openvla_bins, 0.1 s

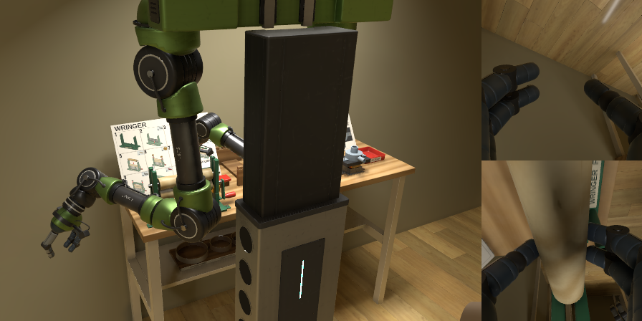R -211 62 1590, -30 92 25, 46 36 -81, 38, tips 0 -27 144, 12 27 146, -12 27 146. L -534 263 1294, -34 82 46, -56 21 -80, 40, tips 0 29 145, 12 -28 146, -12 -28 146. Base. Camera 840, 1 -92 -40

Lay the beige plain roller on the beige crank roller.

128 128 128 128 128 128 77 128 124 129 128 131 128 128 131 128 128 128 128 128 128 128 81 128 128 128 128 128 128 128 128 128 128 128 128
